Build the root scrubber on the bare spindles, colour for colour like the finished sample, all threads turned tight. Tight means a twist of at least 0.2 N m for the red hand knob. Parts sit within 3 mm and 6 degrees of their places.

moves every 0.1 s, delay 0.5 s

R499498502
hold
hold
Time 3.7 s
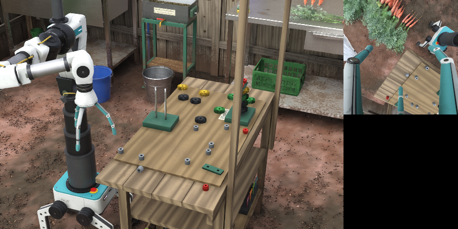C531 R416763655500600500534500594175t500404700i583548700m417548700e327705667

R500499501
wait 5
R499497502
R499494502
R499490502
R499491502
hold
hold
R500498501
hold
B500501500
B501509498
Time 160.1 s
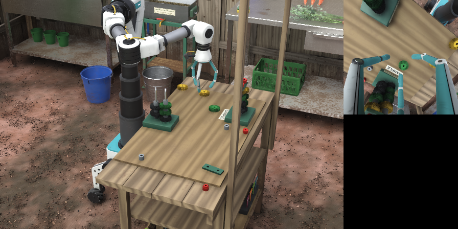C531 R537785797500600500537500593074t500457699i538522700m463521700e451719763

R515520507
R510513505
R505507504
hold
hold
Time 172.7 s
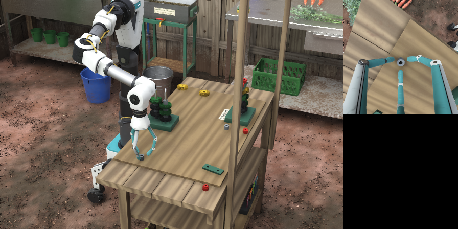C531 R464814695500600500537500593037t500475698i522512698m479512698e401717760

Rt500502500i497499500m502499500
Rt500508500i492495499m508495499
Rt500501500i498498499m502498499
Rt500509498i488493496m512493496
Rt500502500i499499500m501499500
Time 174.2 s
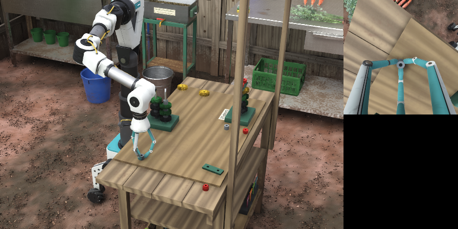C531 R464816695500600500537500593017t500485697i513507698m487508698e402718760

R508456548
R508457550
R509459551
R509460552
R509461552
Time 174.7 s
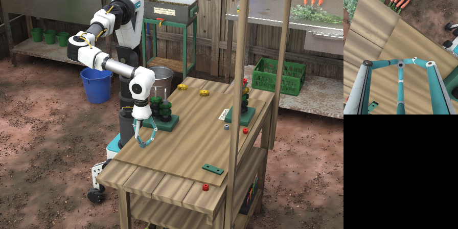C531 R466804705500600499537500593017t500485697i513507698m487508698e394714762

R509463553
R509465554t500526490i463479480
R509466555
R509468556
R510471557
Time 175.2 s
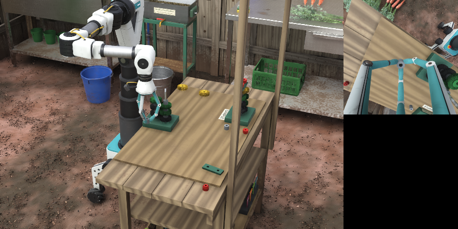C531 R470785726500600499537501593017t500485697i513507698m487508698e385711765

R510477557
R510484555
R507494545
R505501532
R502503518
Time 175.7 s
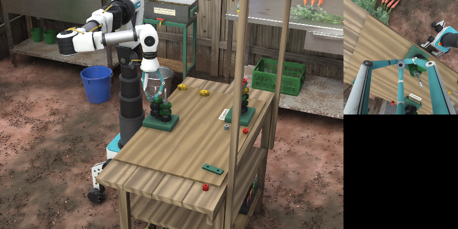C531 R474772747500600499537501593017t500485697i513507698m487508698e384709766

hold
hold
hold
hold
R500499502
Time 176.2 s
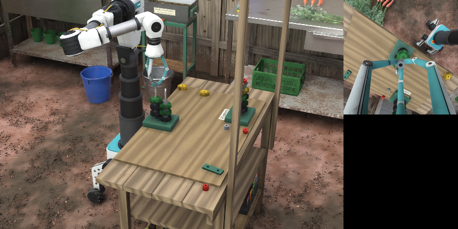C531 R478765770500600499537501593017t500485697i513507698m487508698e389709764

R500501502
R500503502
R500504502
R500505502
R500505502
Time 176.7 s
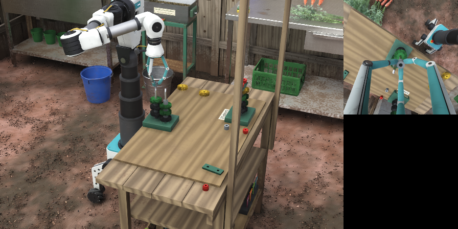C531 R479765772500600500537500593017t500485697i513507698m487508698e389709764

R500506501t500525491m536478480
R499506501
R499506502
R499505502
R500505502
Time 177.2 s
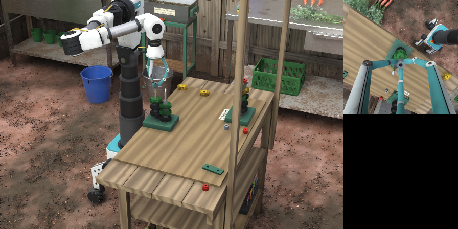C531 R479767772500600500537500593017t500485697i513507698m487508698e389710764

R500506502
R500505502
R499503502
hold
Rt500525491i463480480m536479481
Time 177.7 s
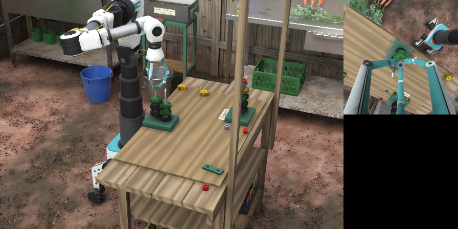C531 R479771772500600500537500593017t500485697i512507698m487507698e388710764

hold
hold
R500510501
R500521501
R500526501
R500523502
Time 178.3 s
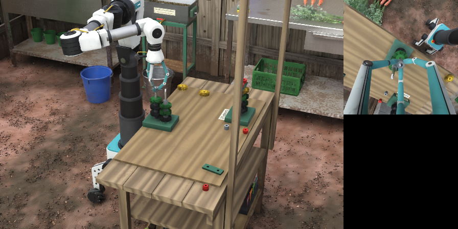C531 R479773772500600500537500593017t500485698i512507698m487507698e388710764

R500514502
hold
Rt500524492i464481481m535480482
hold
hold
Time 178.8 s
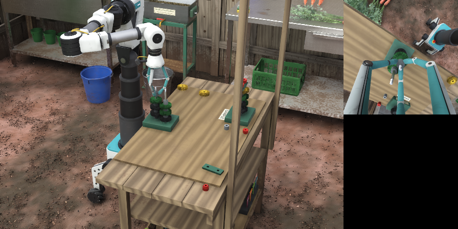C531 R479780772500600500537500593017t500484698i512507698m487507698e388710764

R499498502t500512496i481490492m518490492
R499496502t500500499i500500501m500500501
R499489502t500499500i501500500m499500500
R500479501t500499500i501501500m499501500
R500464501t500499500i501501499m499501499
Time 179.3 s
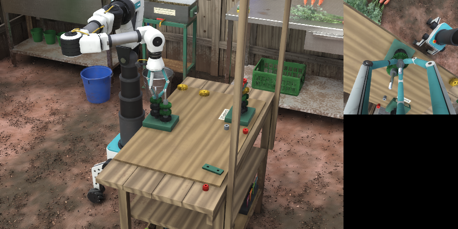C531 R479782772500600500537500593017t500484698i512507698m487507698e388711764

R501453502t500498500i501501500m498501500
R503454506t500491500i509505500m491505500
R508463511t500485501i514508501m486508501
R519481522t500481501i517510501m483510501
R530497532t500484501i514509501m486508501
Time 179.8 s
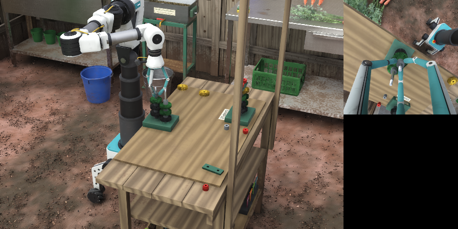C531 R479778772500600500537500593022t500482698i515508699m485509699e388710764

R538511541t500491500m491505500
R540519545e549503490
R539524548i502501500e551502494
R538525548e550503496
R537527548
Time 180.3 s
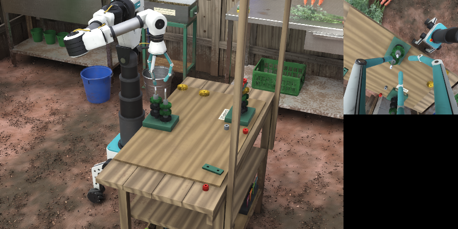C531 R483763777500600500537500593060t500463699i531517700m469518699e393710762

R536528547
R535529547
R535530547
R535530547
R536531546
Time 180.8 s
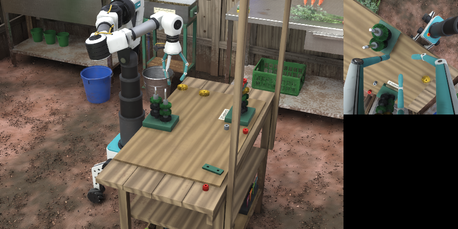C531 R501773796500600500537501593074t500457699i537522700m463521699e417712758

R536531546e550518517
R536531545
R535531545
R535532545
R535531543
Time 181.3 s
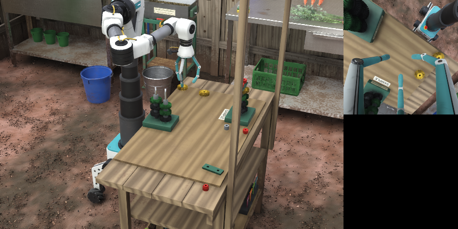C531 R517786816500600500537500593074t500457699i537522700m463521699e443720760

R532529540
R526522533
R518516524
R510508514
hold
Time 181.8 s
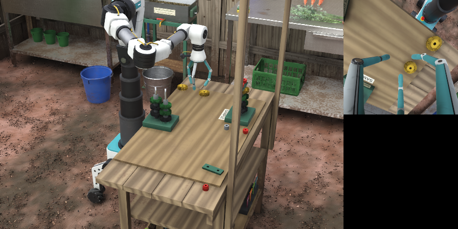C531 R532799833499600500537500593074t500457699i537522700m463521699e467728770

R500500502
hold
hold
hold
hold
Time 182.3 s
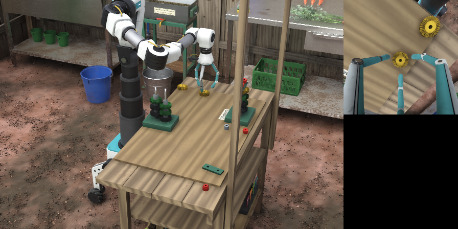C531 R543809846500600500537500593074t500457699i537522700m463521699e480735780

R499508501
R498516500
R498521500
R498519501
R499512501
R499506502500499500500
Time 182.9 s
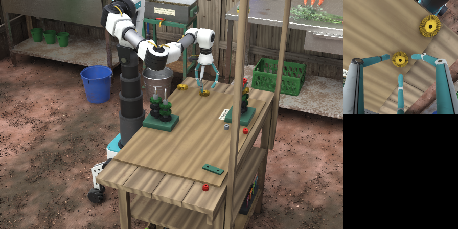C531 R543809846500600500537500593074t500457699i537522700m463521699e480735780

hold
hold
hold
Rt500502500i497498499m502499500
Rt500508500i493496499m507496500
